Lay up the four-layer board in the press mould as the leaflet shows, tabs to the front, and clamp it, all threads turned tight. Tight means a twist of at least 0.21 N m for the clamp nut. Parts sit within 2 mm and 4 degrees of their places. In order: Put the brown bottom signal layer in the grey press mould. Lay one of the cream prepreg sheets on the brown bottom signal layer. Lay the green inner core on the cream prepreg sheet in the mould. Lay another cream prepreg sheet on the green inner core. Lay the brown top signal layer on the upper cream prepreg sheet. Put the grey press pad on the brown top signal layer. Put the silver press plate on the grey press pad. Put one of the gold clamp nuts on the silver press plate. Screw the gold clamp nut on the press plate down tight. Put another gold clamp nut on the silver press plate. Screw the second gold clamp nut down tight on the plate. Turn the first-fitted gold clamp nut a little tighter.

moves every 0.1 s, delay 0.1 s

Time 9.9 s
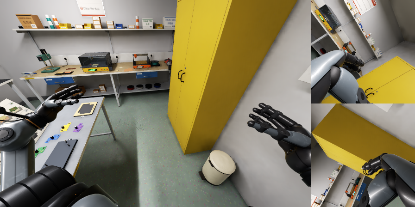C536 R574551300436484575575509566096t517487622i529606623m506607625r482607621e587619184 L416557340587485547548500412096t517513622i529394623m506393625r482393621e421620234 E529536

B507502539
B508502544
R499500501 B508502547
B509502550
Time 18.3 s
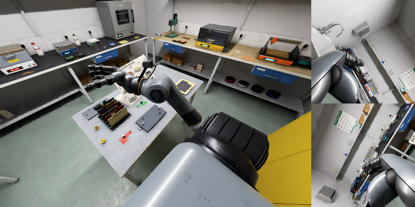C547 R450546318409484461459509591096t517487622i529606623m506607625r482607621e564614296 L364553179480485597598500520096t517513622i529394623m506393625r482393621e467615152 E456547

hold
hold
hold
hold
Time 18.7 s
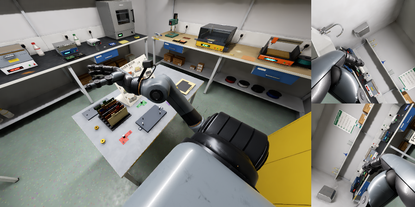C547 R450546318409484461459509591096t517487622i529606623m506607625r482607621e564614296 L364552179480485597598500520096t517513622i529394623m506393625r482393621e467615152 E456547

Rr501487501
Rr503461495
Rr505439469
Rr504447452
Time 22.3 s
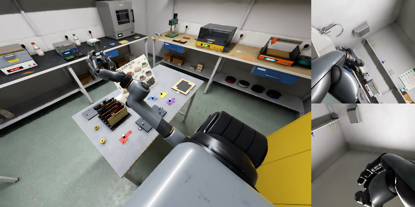C547 R442545356462439570420483442015t516531623i525563625m506562624r487540567e538622289 L364552179480485597598500520096t517513622i529394623m506393625r482393621e467615152 E456547

R481524523473493502500
R479525522473493501500
R477528521472494500500
R476530520472494500500
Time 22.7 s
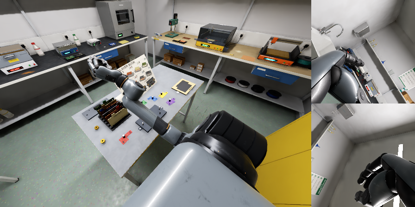C547 R432557367455471584427457446015t516531623i525563625m506562624r487540567e535620295 L364552179480485597598500520096t517513622i529394623m506393625r482393621e467615152 E456547

R476532518472495499500
R476532516473496498500
R476534514472498496500
R476534512472499495500
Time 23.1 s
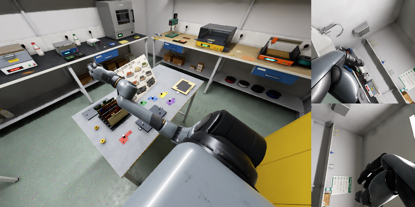C547 R421572375448509585430438464015t516531623i525563625m506562624r487540567e532617302 L364552179480485597598500520096t517513622i529394623m506393625r482393621e467615152 E456547

R477534509473500494500
R477535507473501493500
R479535505473502492500
R481534502473503491500
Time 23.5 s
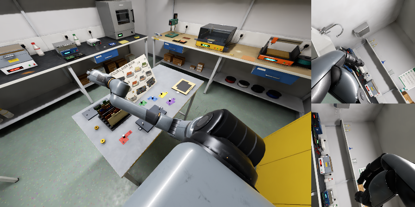C547 R410590378451548573424436491015t516531623i525563625m506562624r487540567e526611310 L364552179480485597598500520096t517513622i529394623m506393625r482393621e467615152 E456547

R484532499474504490500
R487531496475504490500
R491530492475505489500
R495528489476507487500
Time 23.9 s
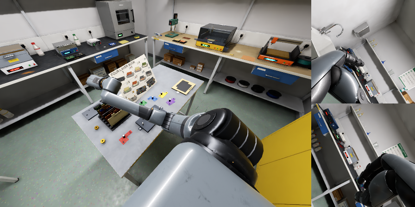C547 R404606376464579550416450519015t516531623i525563625m506562624r487540567e518607314 L364552179480485597598500520096t517513622i529394623m506393625r482393621e467615152 E456547

R498524487477509486500
R500521486478510485500
R502518485479511485500
R504515485479512485500
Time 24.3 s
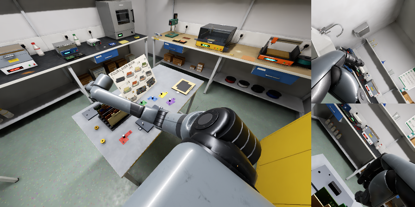C547 R404617369488597521412480544015t516531623i525563625m506562624r487540567e507602314 L364552179480485597598500520096t517513622i529394623m506393625r482393621e467615152 E456547

R506512485481512485500
R507510485483512485500e480484503
R506512488487510488500e486487503
R504516492491507492500
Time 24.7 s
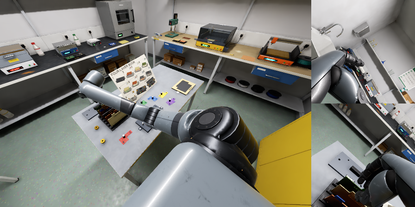C547 R407623362511599493421513560015t516531623i525563625m506562624r487540567e499596314 L364552179480485597598500520096t517513622i529394623m506393625r482393621e467615152 E456547

R502513496495503496500
R501505499498501498500
R501501500
hold
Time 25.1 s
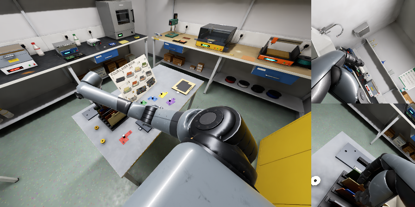C547 R408627360517597486425522562015t516531623i525563625m506562624r487540567e497596313 L364552179480485597598500520096t517513622i529394623m506393625r482393621e467615152 E456547

Rt500496500i500498500m500497500r500497499
Rt500488500i499486495m500487493r500498494
hold
Ri499487495m500487493r500499494
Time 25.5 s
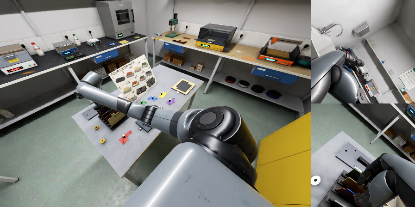C547 R408627360517598486425522562013t516523624i524552621m506552619r487538562e497596313 L364552179480485597598500520096t517513622i529394623m506393625r482393621e467615152 E456547

Ri499491495m500492494
Ri499493496
Ri500495496
Ri500497497
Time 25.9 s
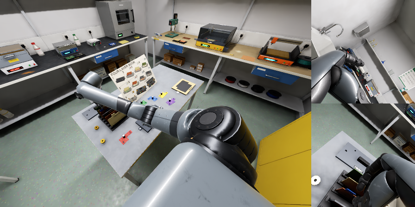C547 R408627360517598486425522562007t516519623i523542616m506544614r487537559e497596313 L364552179480485597598500520096t517513622i529394623m506393625r482393621e467615152 E456547

Ri500498497
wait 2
R497503498501500501500
R494506496e501500501
R494509495500499501500e502499503
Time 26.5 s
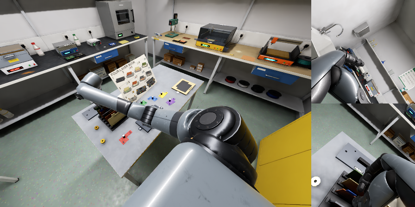C547 R407629359516598487425521562006t516519623i523541613m506544614r487537559e497596313 L364552179480485597598500520096t517513622i529394623m506393625r482393621e467615152 E456547

R495510496e502500502
R497514498e502502499
R499516499
R502514498
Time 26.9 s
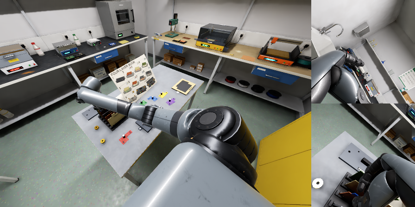C547 R405634358516598487424521562006t516519623i523541613m506544613r487537559e498596313 L364552179480485597598500520096t517513622i529394623m506393625r482393621e467615152 E456547

R504510497
R503505498
hold
hold
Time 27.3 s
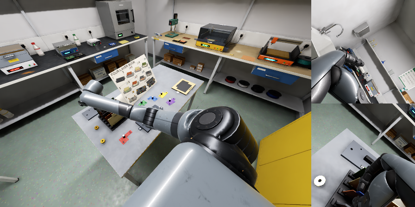C547 R406637357516598487424520562006t516519623i523541613m506544613r487537559e499598313 L364552179480485597598500520096t517513622i529394623m506393625r482393621e467615152 E456547

hold
Rt500516500
Rt501519498
Rt501520498m500500501
Rt503522495
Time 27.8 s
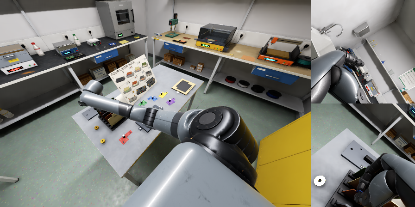C547 R406637357516598487424521562000t516530624i523542614m506544613r487537559e499598313 L364552179480485597598500520096t517513622i529394623m506393625r482393621e467615152 E456547

Rt502523494i500497499
Rt502523493i500495498m500499500
Ri499492496m500497498
Rt501522493m500495497
Rt501522492i499491494m500493495
hold
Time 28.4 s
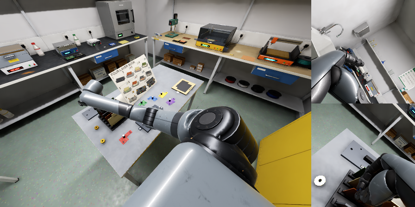C547 R406637357516598486424521562000t516532624i523543615m506545615r487537559e499598313 L364552179480485597598500520096t517513622i529394623m506393625r482393621e467615152 E456547

hold
R500493500t505522492i500497498m500498498
R500484500i500495497m500498497
R499476501i499493495m500496496
R500470500t503521493i499490494m500494495
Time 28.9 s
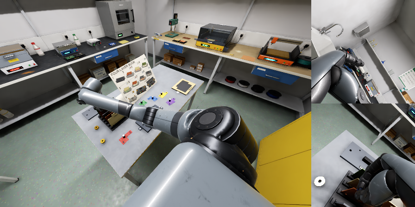C547 R407631357516598486424521562000t517533624i523544615m506546614r487537559e499597314 L364552179480485597598500520096t517513622i529394623m506393625r482393621e467615152 E456547

R501459500501500501500m500492494
R504451501502500503500t502521493i499490494m500491494
R516450502507500509500
R529455503512500515500
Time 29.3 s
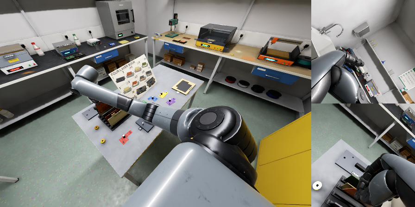C547 R409611357508599492423512562000t516532624i523543615m506545614r487537559e502596317 L364552179480485597598500520096t517513622i529394623m506393625r482393621e468615152 E456547

R539466502515500518500
R543475501516500520500
R546486498517500521500
R546495495517500520500
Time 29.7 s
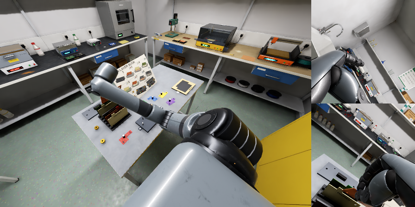C547 R426599359478596517426473561000t516532624i523543615m506545614r487537559e525610312 L364552179481485597598500520096t517513622i529394623m506393625r482393621e467615152 E456547

R549504492517500520500
R552512490517500521500
R554522488516500521500
R553529486516500520500
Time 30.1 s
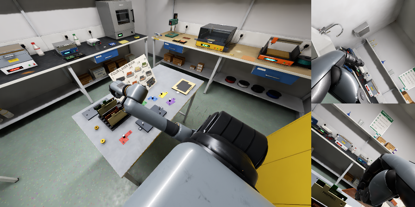C547 R448603356451578539440437550000t516532624i523543615m506544614r487537559e556620287 L364552179481485597598500520096t517513622i529394623m506393625r482393621e467615152 E456547

R551535484515500518500
R548539483514500516500
R545543483513499515500
R544545483512499514500
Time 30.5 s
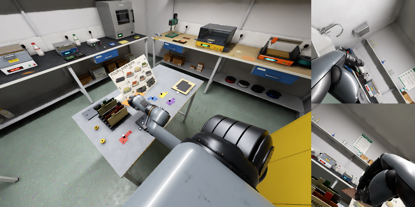C547 R469618350434553554459415534000t516532624i523543615m506544614r487537559e570617252 L364552179480485597598500520096t517513622i529394623m506393625r482393621e467615152 E456547

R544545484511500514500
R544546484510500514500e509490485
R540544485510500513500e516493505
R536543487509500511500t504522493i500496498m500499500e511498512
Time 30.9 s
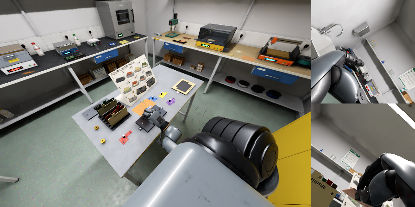C547 R487635343426530561477404519000t516532624i523543615m506544614r487537559e574612244 L364552179480485597598500520096t517513622i529394623m506393625r482393621e467615152 E456547

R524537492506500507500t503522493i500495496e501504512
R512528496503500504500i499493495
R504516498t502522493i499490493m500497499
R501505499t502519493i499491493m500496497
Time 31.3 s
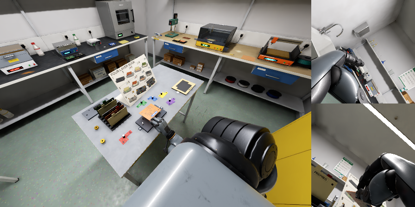C547 R494646341424520562485402513000t516536624i523544615m506545615r487537559e573614248 L364552179480485597598500520096t517513622i529394623m506393625r482393621e467615152 E456547

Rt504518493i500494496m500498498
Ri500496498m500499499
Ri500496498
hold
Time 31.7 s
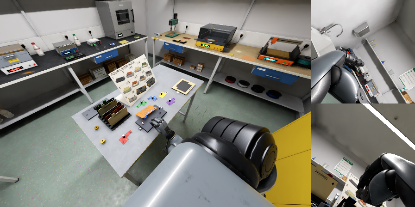C547 R494647341424520562485402513000t517537623i524545616m506545615r487537559e573614248 L364552179480485597598500520096t517513622i529394623m506393625r482393621e467615152 E456547

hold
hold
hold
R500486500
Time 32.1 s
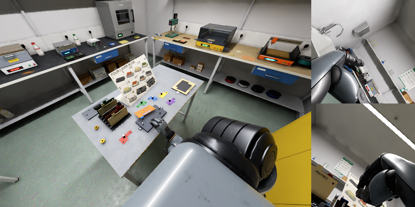C547 R494647341424520562484402513000t517537623i524546616m506545615r487537559e573614248 L364552179480485597598500520096t517513622i529394623m506393625r482393621e467615152 E456547

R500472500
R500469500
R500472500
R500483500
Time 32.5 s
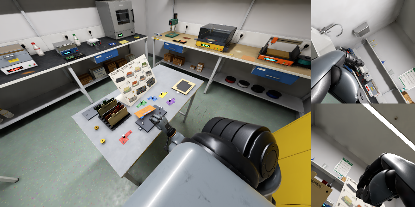C547 R494634341424521562484402513000t517537623i524546616m506545615r487537559e577611244 L364552179480485597598500520096t517513622i529394623m506393625r482393621e467615152 E456547

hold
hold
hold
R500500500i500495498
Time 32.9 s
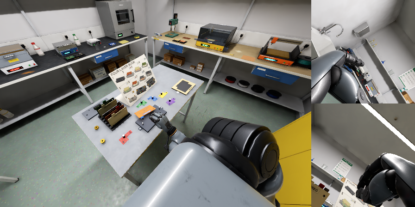C547 R494633341424520562484402513000t517537623i524546616m506545615r487537559e577610243 L364552179480485597598500520096t517513622i529394623m506393625r482393621e467615152 E456547

Rt503511497i500503503m500497496
Rt501491502i502520509m500494486r500501501
Rt500468503i504546511m500495473r500502504
Rt499455501i505552506m500500467r500502506
Rt499458497i503538499m500502477r500502506
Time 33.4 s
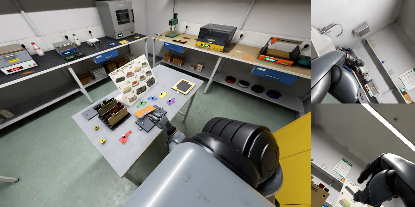C547 R494633341424520562484402513034t517512627i527586628m506540589r487539563e577610243 L364552179480485597598500520096t517513622i529394623m506393625r482393621e467615152 E456547

Rt500475495i502519495
Rt500488497m500501496r500501502
Rm500502497
Rt500502501i500501500
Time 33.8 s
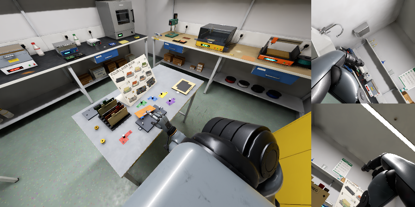C547 R494633341424520562484402513068t517488622i529601625m506543576r487540566e577610243 L364552179480485597598500520096t517513622i529394623m506393625r482393621e467615152 E456547

R499500502498496498500t500511502i500496500
R498500504495489495500t500512502i499491500
R498500507491481491500t500512501i499489499
R497501510487474488500i499490495
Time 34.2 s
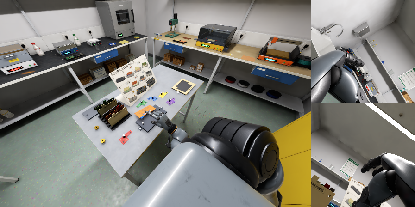C547 R493633342417531547474405517054t517498624i528593625m506544575r487540567e586607253 L364552179480485597598500520096t517513622i529394623m506393625r482393621e467615152 E456547

R495501512486470487500i499489489
R493501512485469486500i499488485
R491501512485469485500t500501496i499489488
R489501513486468483500t500505492i499490494
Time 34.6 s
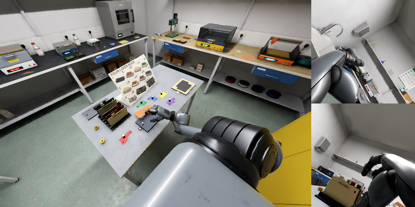C547 R489635345415553497447417518041t517503624i527577610m506544575r487540567e596591289 L364552179480485597598500520096t517513622i529394623m506393625r482393621e467615152 E456547

R488501514489470481500t500510485i500497498
R487501515492472479500t500511486i500496500
R485501515496472476500t500510490e459480555
R483501515500473474500t500504499i500499500e453490545
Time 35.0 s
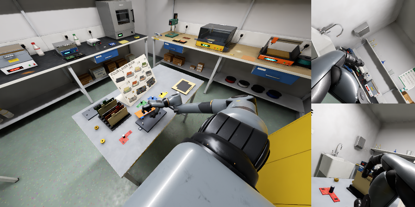C547 R483636349447573457420440497026t517516609i526572609m506544575r487540567e582578319 L364552179480485597598500520096t517513622i529394623m506393625r482393621e467615152 E456547

R480502513503475472500t500503501i499494498m500500498r500500499e448491540
R478502513508477471500t500502499i500499500m500500499r500500501
R477504513512479472500i500500499r500501500
R478507511515481474500t501512495i500493497m500500498r500500498
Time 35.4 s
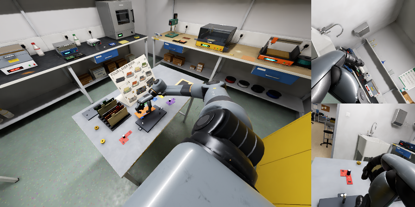C547 R477639354498589455410479462021t517519608i526569608m506544574r487540567e559574334 L364553179480485597598500520096t517513622i529394623m506393625r482393621e467615152 E456547

R483512508513486480500t500502499i500502500m500500501r500500499
R491519504508493489500r500500501
R497518501504497496500
R500509500i500502501r500500501
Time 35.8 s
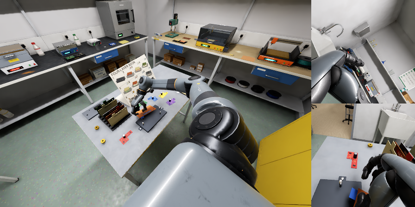C547 R473647357522592468414503449019t517522607i526571608m506544575r487541567e545574338 L364553179480485597598500520096t517513622i529394623m506393625r482393621e468615152 E456547

hold
hold
hold
hold
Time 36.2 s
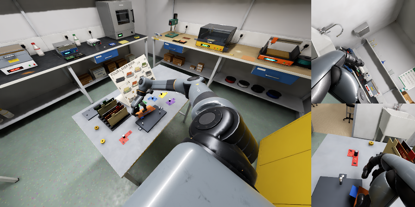C547 R473647357522592469414503449019t517521607i526571609m506544575r487540567e545574338 L364553179480485597598500520096t517513622i529394623m506393625r482393621e467615152 E456547

R502506498
R504513495
R504514495
R504512495
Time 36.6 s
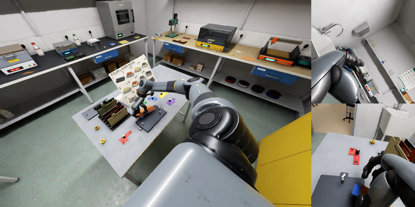C547 R474652356522592469414503449019t517521607i526571609m506544575r487540567e546576337 L364553179480485597598500520096t517513622i529394623m506393625r482393621e467615152 E456547

R503511496
R502510497
R502506498
hold
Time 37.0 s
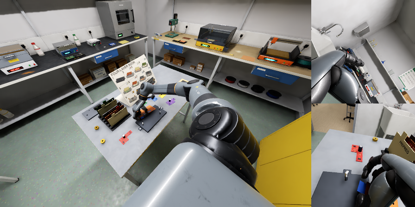C547 R475656354522592469414503449019t517521607i526571609m506544575r487540567e546578336 L364553179480485597598500520096t517513622i529394623m506393625r482393621e467615152 E456547

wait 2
Rt500504500i500495500
hold
Rt500504500
Rt500503500i500495500
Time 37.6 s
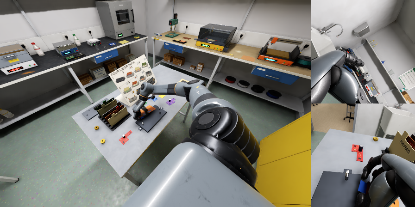C547 R475656354522592469414503449014t517524607i526567609m506544575r487540567e546578336 L364553179480485597598500520096t517513622i529394623m506393625r482393621e467615152 E456547

Ri500495500
Rt500502500
Rt500503500
Rt500500499i500499499
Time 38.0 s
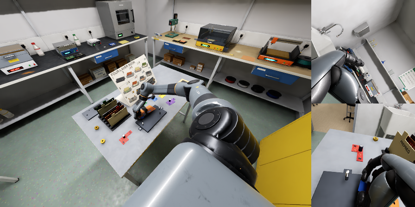C547 R475655354522592469414503449010t517527607i525563609m506544575r487540567e546578336 L364553179480485597598500520096t517513622i529394623m506393625r482393621e467615152 E456547

Rt500502499i500497498m500500497r500500498
Rr500500497
Rt501503499i500496499m500500497
Rm500500497r500500497
Rm500500497r500500497
Rt500502499m500500497
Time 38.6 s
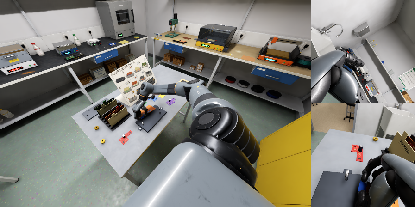C547 R475655354522592469414503449008t518528607i525561608m506544571r487540563e546578337 L364553179480485597598500520096t517513622i529394623m506393625r482393621e467615152 E456547

Rr500501498
hold
hold
hold
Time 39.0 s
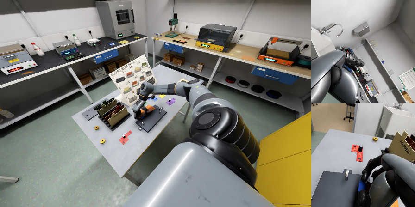C547 R475655354522592469414503449007t517529607i525562608m506544569r487541561e546578337 L364553179480485597598500520096t517513622i529394623m506393625r482393621e467615152 E456547

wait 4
R500499500
R500497500
R500496500
R500495500
hold
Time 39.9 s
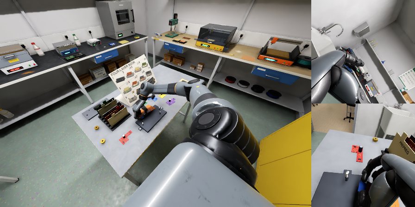C547 R475654354522592469414503449007t517529607i525561608m506544569r487541561e547577337 L364553179480485597598500520096t517513622i529394623m506393625r482393621e467615152 E456547

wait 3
Rm500500501r500500501
hold
R499499500r500499502
R499495500m500500501
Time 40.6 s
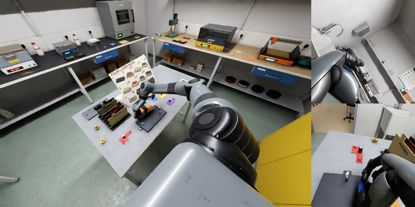C547 R475653354522592469414503449007t517529607i525561608m506544569r487541562e547577337 L364553179480485597598500520096t517513622i529394623m506393625r482393621e467615152 E456547

R500491500
R500490500
R500490500
R500489500
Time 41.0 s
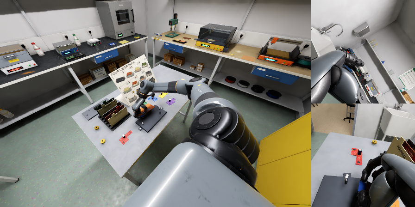C547 R475649354522592469414503449007t517529607i525561608m506544570r487540563e548575337 L364553179480485597598500520096t517513622i529394623m506393625r482393621e467615152 E456547

R500487500
R500484500
R500481500499500500500
R500481500
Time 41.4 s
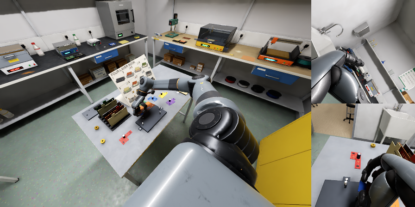C547 R475643354522592468414503449007t517529607i525561608m506544570r487540563e550571338 L364553179480485597598500520096t517513622i529394623m506393625r482393621e467615152 E456547

R500483500
R500490500
R500496500
hold
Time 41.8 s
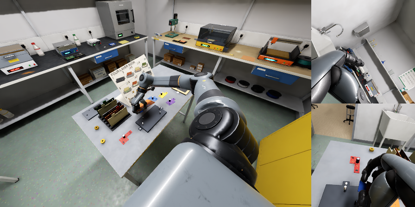C547 R475638354522592468414503449007t517529607i525561608m506544570r487540563e551569338 L364553179480485597598500520096t517513622i529394623m506393625r482393621e467615152 E456547

hold
R509493493504498503500
R519487486508495507500
R530493479512492511500
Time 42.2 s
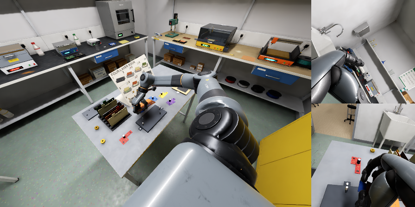C547 R479635351518595475416502446007t517529607i525561608m506544570r487540563e559565336 L364553179480485597598500520096t517513622i529394623m506393625r482393621e468615152 E456547

R537504473514491513500
R534520474513491512500
R527532479510492510500
R515531488505495506500
